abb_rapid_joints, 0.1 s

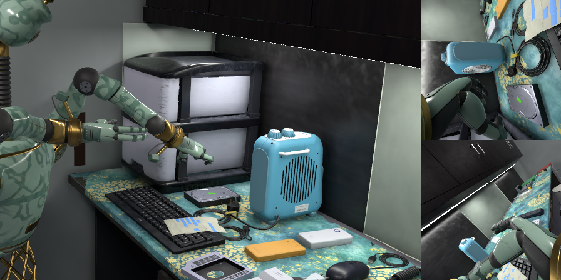R joints 144 27 81 138 44 69 23, 352 56 302, 41 91 -4, 91 -41 -8, 81, tips 13 -10 103, 18 89 104, 3 90 105. L joints 153 -7 -21 107 100 15 -125, 447 365 133, -5 68 -73, -100 -10 -3, 33, tips 13 -8 92, 12 -71 93, 5 -36 62. Torso joints 553. Camera 828 -1213 630, -20 95 -25, 97 22 5
T_ROB_R: MoveAbsJ [144.2,26.9,81.2,137.6,43.6,68.9,22.6], vmax, fine, tool0;
T_ROB_R: g_MoveTo 80.6;
T_ROB_R: Set_thumb [12.6,-10.3,103.3];
T_ROB_R: Set_index [17.8,89.0,104.3];
T_ROB_R: Set_middle [3.4,89.6,105.3];
T_ROB_L: MoveAbsJ [153.0,-7.0,-21.0,106.6,100.0,15.0,-125.2], vmax, fine, tool0;
T_ROB_L: g_MoveTo 32.9;
T_ROB_L: Set_thumb [13.3,-8.2,91.8];
T_ROB_L: Set_index [12.4,-70.9,92.7];
T_ROB_L: Set_middle [5.3,-36.3,62.2];
Set_torso [552.7];

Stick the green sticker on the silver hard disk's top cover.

Stop;
